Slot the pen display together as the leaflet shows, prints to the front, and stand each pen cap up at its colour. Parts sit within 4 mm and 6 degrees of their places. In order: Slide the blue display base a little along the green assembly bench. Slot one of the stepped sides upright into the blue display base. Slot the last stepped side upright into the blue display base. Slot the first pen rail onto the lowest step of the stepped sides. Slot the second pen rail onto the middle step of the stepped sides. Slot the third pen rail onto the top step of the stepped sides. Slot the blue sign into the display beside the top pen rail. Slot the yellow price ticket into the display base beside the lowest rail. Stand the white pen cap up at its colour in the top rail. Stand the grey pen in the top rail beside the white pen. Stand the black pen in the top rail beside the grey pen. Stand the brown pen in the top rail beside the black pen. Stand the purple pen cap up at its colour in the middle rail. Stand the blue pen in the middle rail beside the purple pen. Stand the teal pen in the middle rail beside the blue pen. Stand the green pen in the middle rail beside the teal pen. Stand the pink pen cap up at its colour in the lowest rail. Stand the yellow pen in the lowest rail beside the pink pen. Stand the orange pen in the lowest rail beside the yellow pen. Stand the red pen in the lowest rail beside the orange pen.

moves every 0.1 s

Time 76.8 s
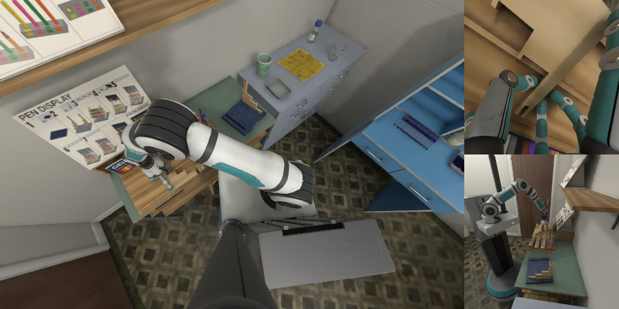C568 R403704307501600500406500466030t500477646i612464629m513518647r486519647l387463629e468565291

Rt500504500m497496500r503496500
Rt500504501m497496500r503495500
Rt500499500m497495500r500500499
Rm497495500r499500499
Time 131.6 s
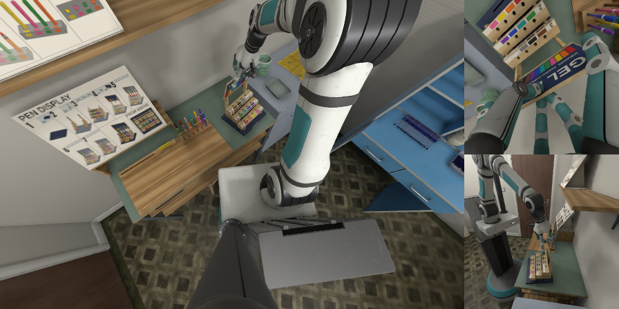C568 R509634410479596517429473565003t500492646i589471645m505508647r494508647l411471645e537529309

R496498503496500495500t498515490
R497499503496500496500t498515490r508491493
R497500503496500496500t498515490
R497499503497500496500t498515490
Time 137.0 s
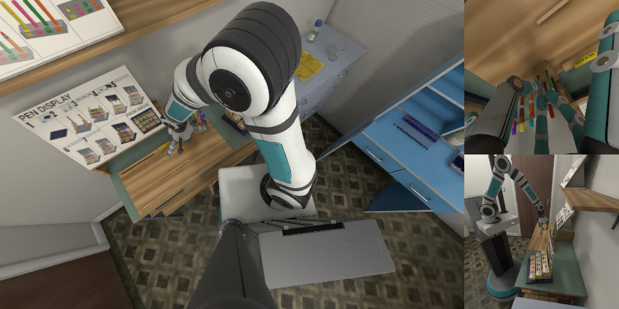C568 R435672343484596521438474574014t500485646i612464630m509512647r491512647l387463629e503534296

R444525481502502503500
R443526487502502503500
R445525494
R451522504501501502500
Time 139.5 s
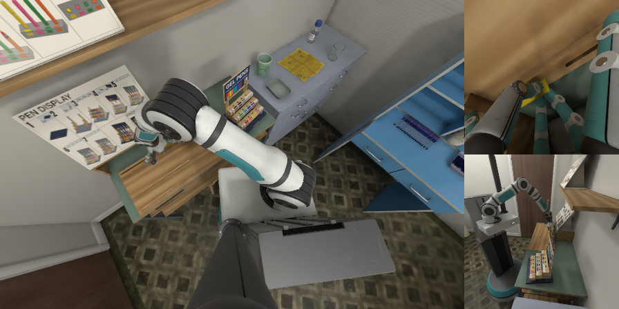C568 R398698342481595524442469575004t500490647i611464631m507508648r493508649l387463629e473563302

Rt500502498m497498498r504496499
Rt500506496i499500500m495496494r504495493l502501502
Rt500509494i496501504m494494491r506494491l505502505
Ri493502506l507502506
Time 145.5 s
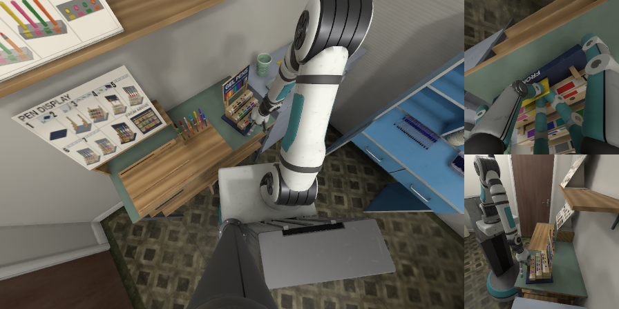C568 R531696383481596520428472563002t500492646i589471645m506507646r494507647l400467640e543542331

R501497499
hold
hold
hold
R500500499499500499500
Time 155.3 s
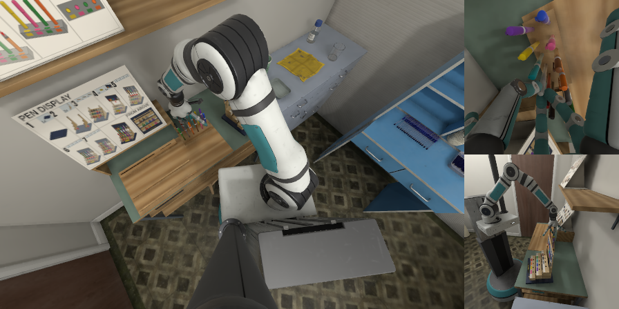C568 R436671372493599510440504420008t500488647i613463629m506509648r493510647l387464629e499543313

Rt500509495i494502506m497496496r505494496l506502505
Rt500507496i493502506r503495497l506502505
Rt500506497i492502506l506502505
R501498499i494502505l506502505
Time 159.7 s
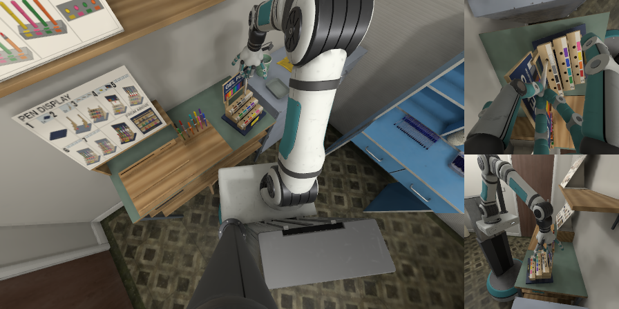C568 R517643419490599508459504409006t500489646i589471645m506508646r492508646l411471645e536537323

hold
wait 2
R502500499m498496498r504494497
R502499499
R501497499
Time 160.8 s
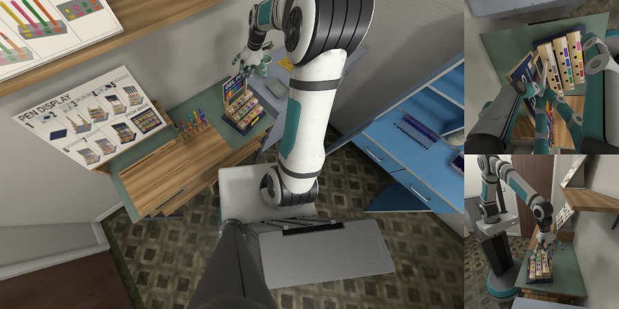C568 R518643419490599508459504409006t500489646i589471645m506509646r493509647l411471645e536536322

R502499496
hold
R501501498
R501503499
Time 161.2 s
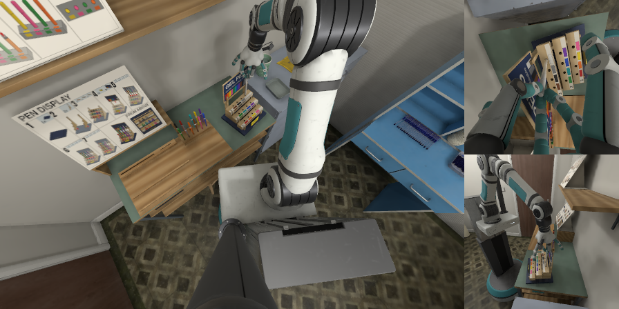C568 R518643418490599508459504409006t500489646i589471645m506509646r493509647l411471645e536536322

R501503499
hold
hold
Rr505494496
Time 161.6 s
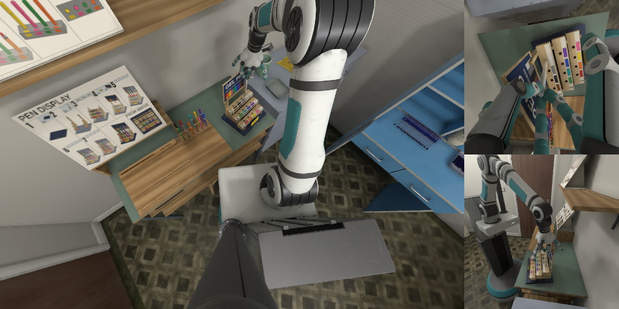C568 R518644418490599508459504409006t500489646i589471645m506509646r493509647l411471645e536536322

hold
R501500500
R502502502498500501500
R504505504497500503500
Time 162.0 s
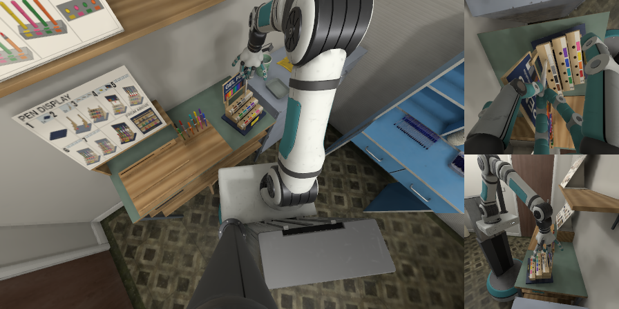C568 R518645419490599507459502409006t500489646i589471645m507509646r493509647l411471645e536537324

R503506503498500503500
R502506501499500502500
R501505499500500502500
R501504499500500502500
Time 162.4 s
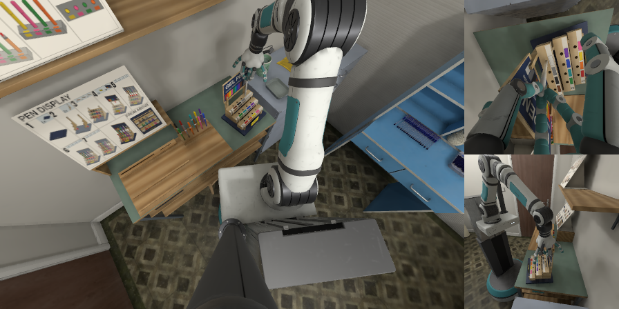C568 R518648420486599505459499409006t500489646i589471645m507509646r493509647l411471645e537539326

R501502499
R501501499500500501500
hold
hold
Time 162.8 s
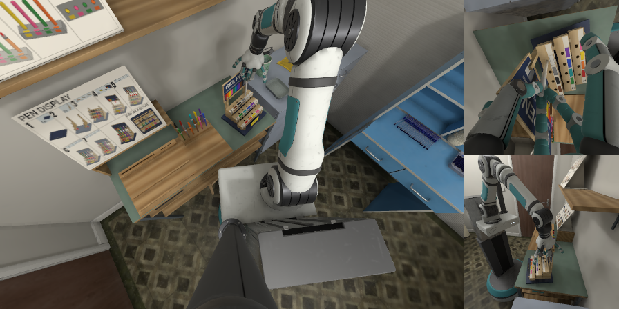C568 R518648420485599505459498409006t500489646i589471645m507509646r493509647l411471645e537539327

Rt500505498m498497498r503495497
Rt500502499m499499499r501498499
Rt500499500m500501500r500501500
Rr500501500
Rt500499500m501501500r500501500
Rt500499500r499501500
Rt500497500m502502500r498502500
hold
Ri507498497l493498496
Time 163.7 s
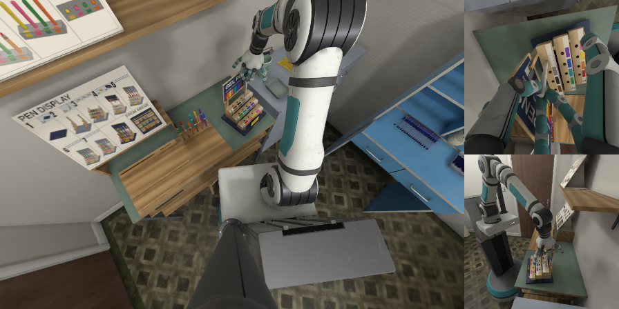C568 R518649420485599505459498409013t500486646i589471645m509511646r491511647l411471645e537539327

Ri513496492r500501499l487496492
R501498499i516495490m500501500l482494488
R501496499i515495490l485495490
R501493498i510497493l489497492
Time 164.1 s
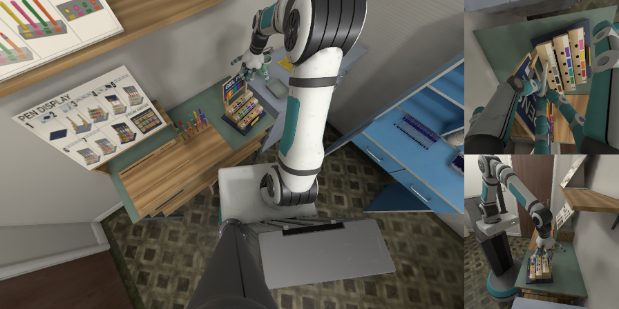C568 R518648420485599505459498409014t500485646i604466636m509512647r491512646l394465635e537539326

R500489498i508497494l493498494
R501486497
R503488487
R502494473500501500500i504499496l497499497
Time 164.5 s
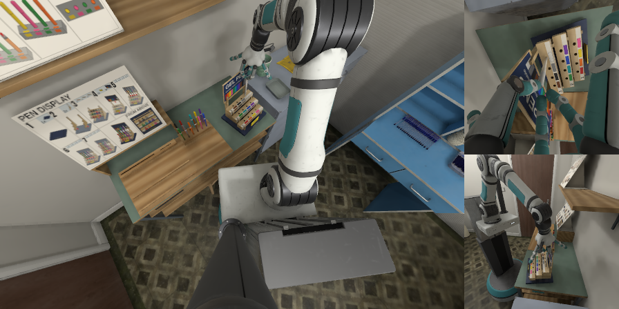C568 R518644417485599505459498409014t500485646i610464632m509512647r491512646l390464632e537537323

R488500460501502499500
R470504452501503499500
R456507449500504499500
R449509451500505499500i502499497
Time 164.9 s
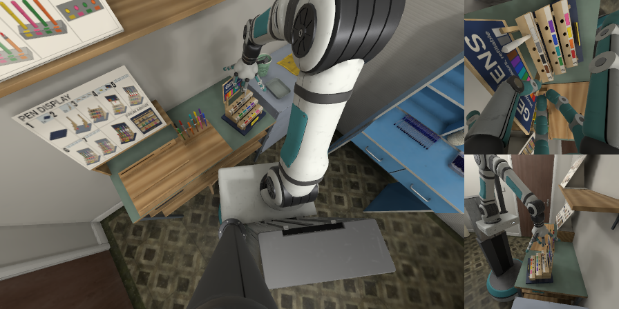C568 R507645398487599507455500411014t500485646i610464632m509512647r491512646l389464631e534529310

R446510453500505499500
R445510455500505499500
R443510457500505499500i502499498
R442510458500505499500
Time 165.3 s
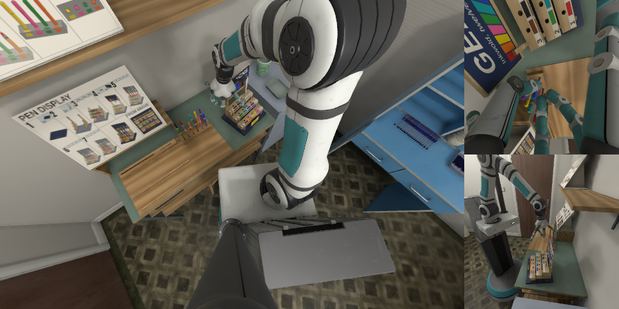C568 R483650379490599508448502414015t500485646i609465633m509512647r491512646l389464631e527527301

R442511460500505499500
R441513462500505499500i504499496
R439515466500504500500
R440516472500504500500
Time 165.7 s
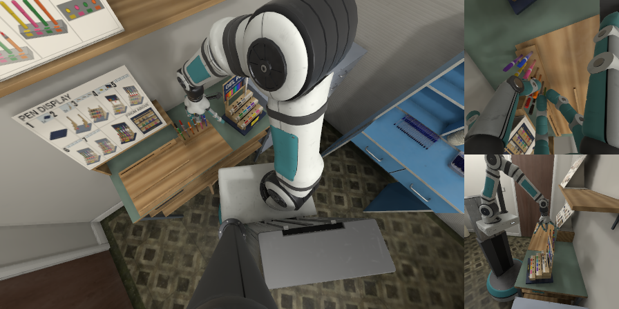C568 R456656363493599510442504418015t500485646i609465633m509512647r491512646l389464631e516529300

R446518483500503500500
R455518493500502500500
R471516501
R486513504
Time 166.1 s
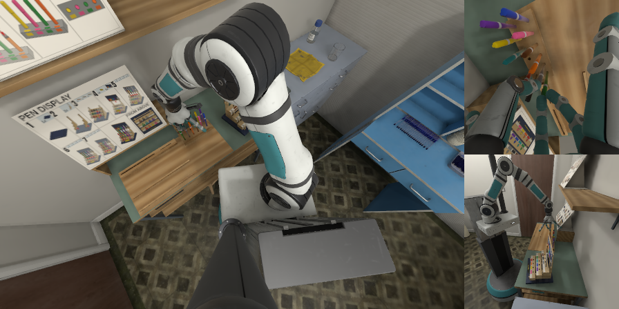C568 R437664358495599510440505420015t500485646i609465633m509512647r491512646l389464631e503536304

R496506503
R500501501
hold
hold
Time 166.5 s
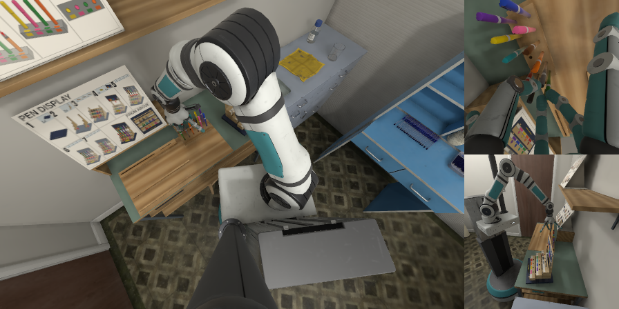C568 R435666359494599510440504420015t500485646i609465633m509512647r491512646l389464631e501538305

R502504500
R502509500500500501500
R502511500
R501509500
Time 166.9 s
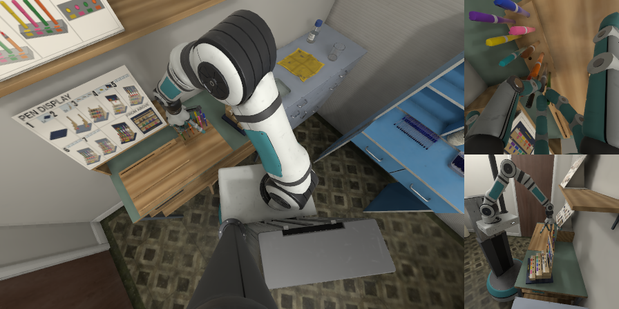C568 R436669360493599510440504420015t500485646i609465633m509512647r491512646l389464631e500539306

R501505499
hold
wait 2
Rt500501500m499499500r501499500l498499498
Rt500505500m497496500r503496500
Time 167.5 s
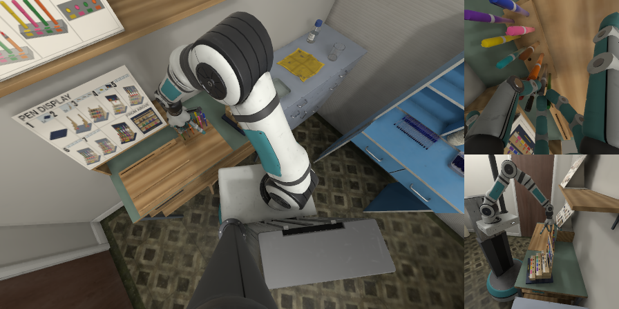C568 R436671360493599510440504420014t500485646i609465633m509512647r491512646l389464631e500540307

hold
Rt500505500m497496500r503496500l499500499
Rt500500499r503496500
Rt500503498m498497498r502498498
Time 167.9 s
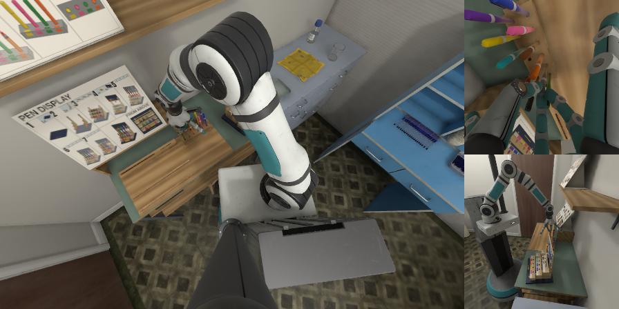C568 R436671360493599510440504420008t500488647i609465633m507509648r493509648l388464630e500540307

Rt500507496i501500499m496495496r503496496l502501502
Rt500509496i497501502m496495496r504496496l505502505
Ri495502504l507502506
Ri495501504l508502506
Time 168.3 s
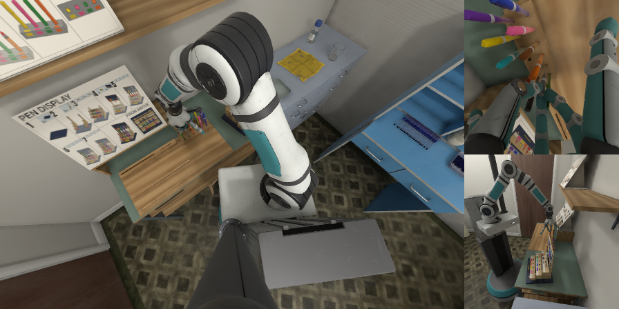C568 R436671360493599510440504420006t500490646i603467637m507509647r493509647l393465634e500540307

Ri498501502m496494496r504494496l506502505
Rt500506496i499500500l505501503
R501497499i499500500l505502503
R501492499
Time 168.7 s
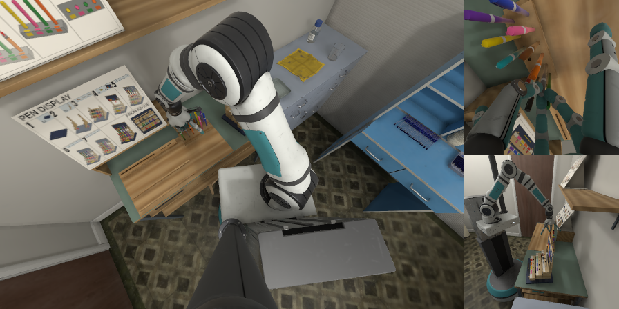C568 R436671360493599510440504420006t500490646i600468640m507509647r493509646l400467640e500540307

R501486499i495502503r504495497l505502503
R502478499i494502504l506502503
R503471499
R511466495i496501502m497495497l505501502
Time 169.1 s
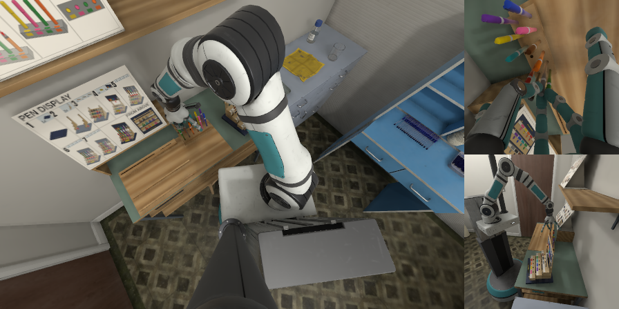C568 R436662360493599510440504420006t500489646i595469643m507509647r493509646l407470643e504536304

R522463493i498501501l504501502
R538463499500498500500
R552466508500497500500i498501500
R558473519500496500500
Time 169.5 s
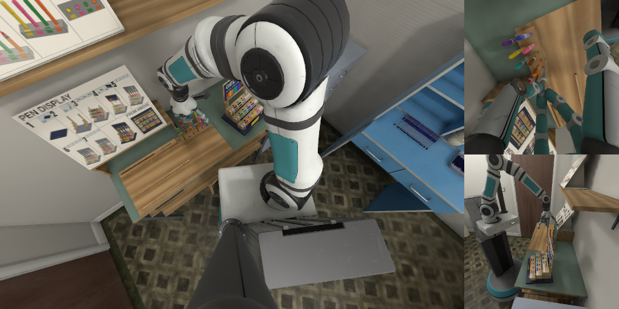C568 R451647360492599510441504419006t500489646i592470644m507509647r493509646l410471645e518528296

R559481526500496500500
R559488532500495499500i498500501
R559491535500495499500
R558494536500495499500
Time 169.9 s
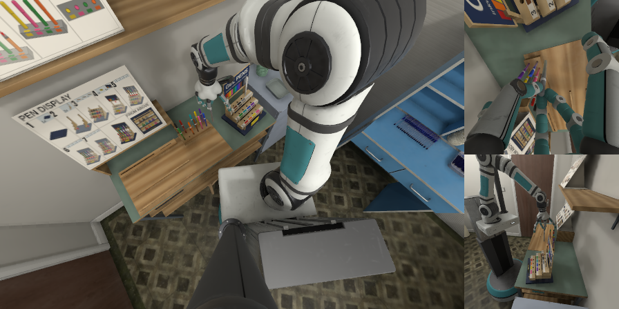C568 R476641373491599509447503415006t500489646i590471645m507509647r493509646l410471645e529525295

R557496538500495499500
R556497540500495499500
R555497542501495500500
R551498544501495500500
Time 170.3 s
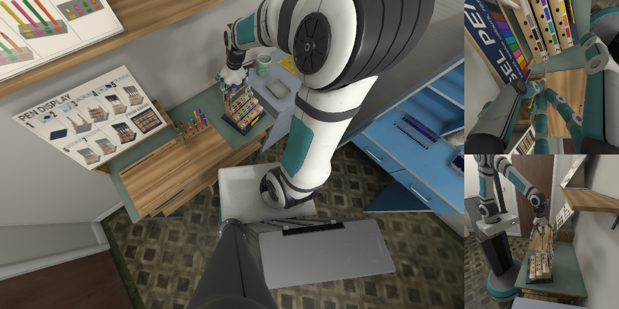C568 R500639391490599508454503411006t500489646i589471645m507509647r493509646l410471645e533526301

R545498546501496499500
R531499545501497499500
R516500539
R504504525
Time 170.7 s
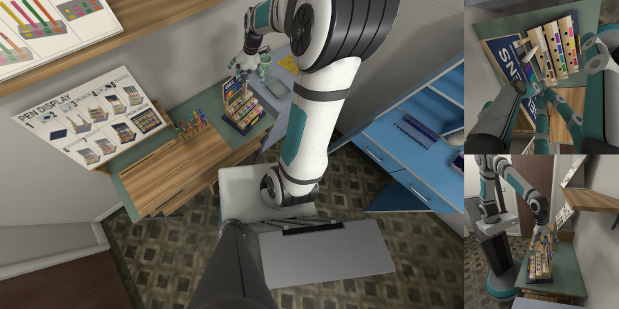C568 R513639410490599508458503409006t500489646i589471645m507509647r494509646l410471645e535532314

R498507511501499500500
R498504503
hold
hold
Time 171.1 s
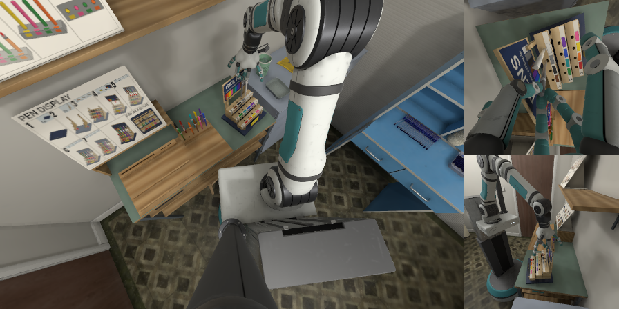C568 R512641413490599509459504409006t500489646i589471645m507509647r494509646l410471645e534534318

Rm498495497r504494496
R501500498
R501501496
R502502495
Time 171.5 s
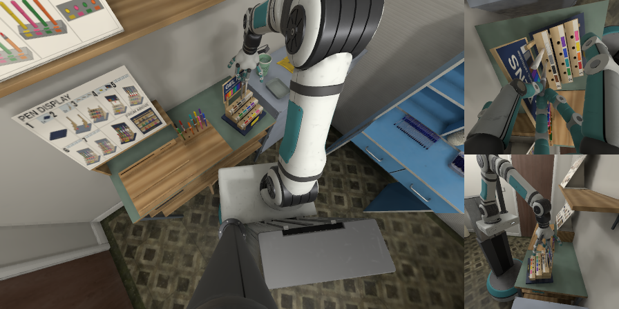C568 R512642412490599509459504409006t500489646i589471645m507509647r494509646l410471645e534533317

R502502496
R502502498
R501503499
R501504499
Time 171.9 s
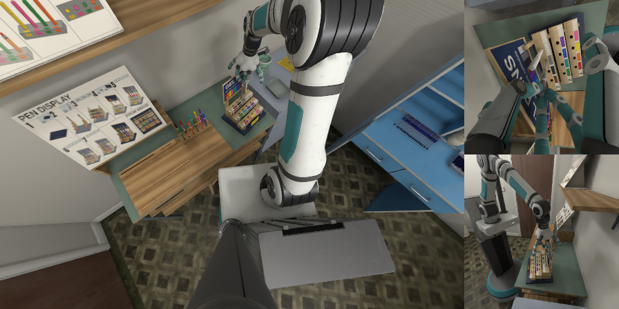C568 R513644412490599509459504409006t500489646i589471645m507509647r494509646l410471645e534533317

hold
hold
hold
R501502502498500500500
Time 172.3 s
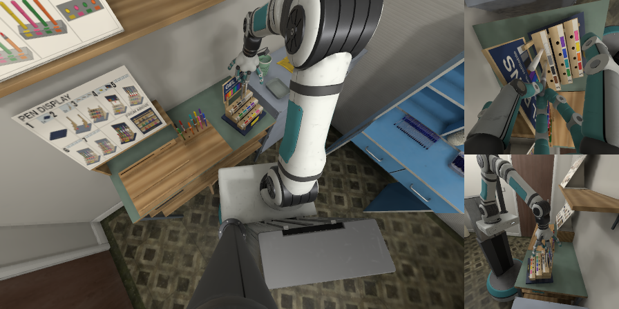C568 R513644412490599508459504409006t500489646i589471645m507509647r494509646l410471645e534534318

R500504505496500500500
R500506504
R501506501499500501500
R502505499500500502500
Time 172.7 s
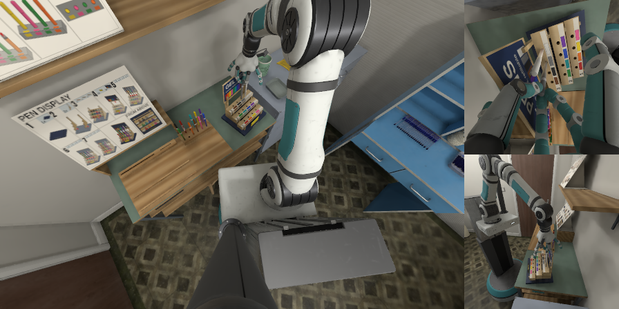C568 R512647413490599505459500409006t500489646i589471645m507509647r494509646l410471645e534536321

R502504499500500502500m497496498r505495496
hold
R501500499500500501500
hold
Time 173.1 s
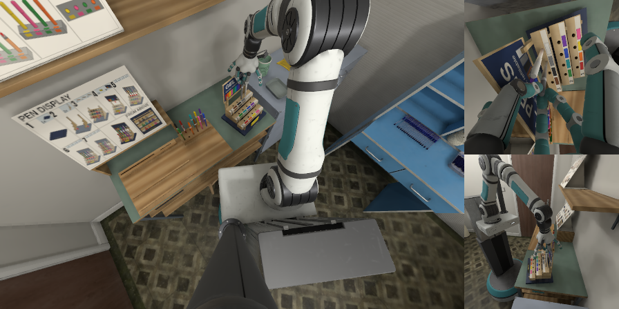C568 R512648413488599504459499409006t500490646i589471645m508509647r494509646l410471645e534536322

hold
Rt500505497m497497498r503495497
Rt500502499m499499499r501498499
Rt500499500m500501500r500501500
Rm501501500r500501500
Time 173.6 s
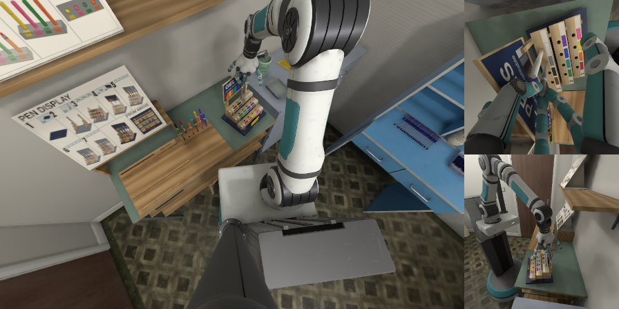C568 R512648413488599504459499409008t500488646i589471645m508510647r493510647l410471645e534536322

Rt500499500r500501500
Rt500499500m501501500r499501500
Rt500497500m501502500r498502500
Rt500498500
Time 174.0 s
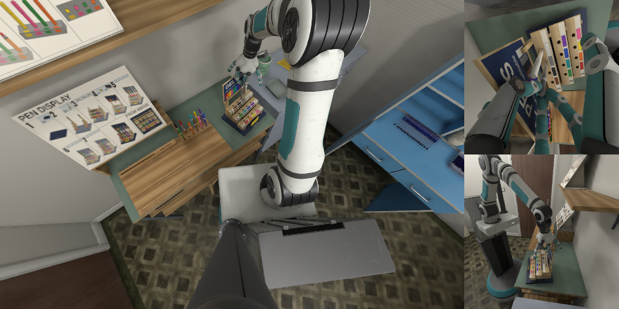C568 R512648413488599504459499409012t500486646i589471645m509511647r492512647l410471645e534536322

Ri509497495m501502500l491497495
Rt500499500i515495491l487496492
Ri518495489m500501500l487496492
R501497498i515495489l487496491
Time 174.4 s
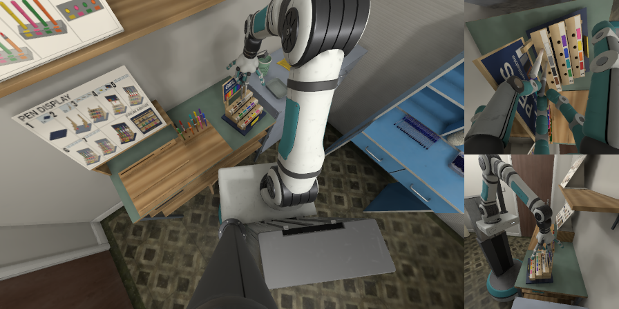C568 R512648413488599504459499409015t500485646i604466636m510512647r492513647l399467638e534536322

R501494498i510497492l490497493
R501489498i506498495l492497493
R501484498i504499497l494498495
R499478492
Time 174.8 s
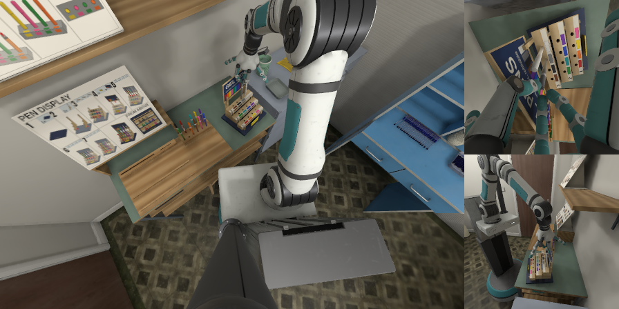C568 R512643412488599505459499409015t500485646i613463629m510512647r491513647l388464630e534535320

R494474484
R479476473501501500500
R462481465500502499500
R450486462500502499500
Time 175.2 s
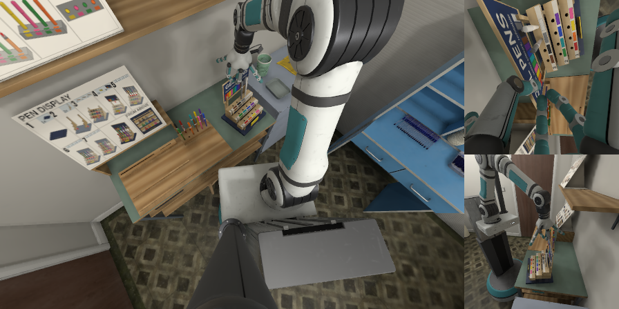C568 R500634400489599506457500410015t500485646i613463629m510512647r491513647l387463629e533529309

R444491462500502500500
R442495463500502500500
R441497463500502500500
R441499464501503500500
